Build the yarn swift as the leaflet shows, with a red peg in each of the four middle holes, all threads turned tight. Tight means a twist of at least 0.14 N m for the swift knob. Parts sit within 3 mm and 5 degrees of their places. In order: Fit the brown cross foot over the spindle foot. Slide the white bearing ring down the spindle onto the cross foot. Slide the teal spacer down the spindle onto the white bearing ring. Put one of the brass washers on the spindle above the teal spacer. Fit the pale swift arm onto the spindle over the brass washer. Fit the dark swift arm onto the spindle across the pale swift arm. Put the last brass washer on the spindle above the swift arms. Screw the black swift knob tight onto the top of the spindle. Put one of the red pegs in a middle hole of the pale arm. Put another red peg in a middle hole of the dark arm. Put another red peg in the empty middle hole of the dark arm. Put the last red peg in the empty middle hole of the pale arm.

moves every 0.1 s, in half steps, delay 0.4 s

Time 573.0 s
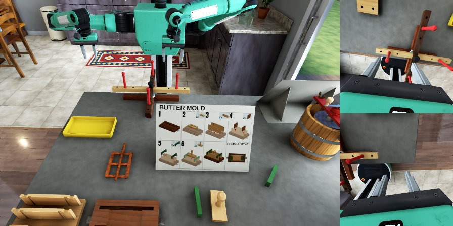C541 R388623517500600500401500485046e325593580 L504616497500600500400500504080e591547526

done
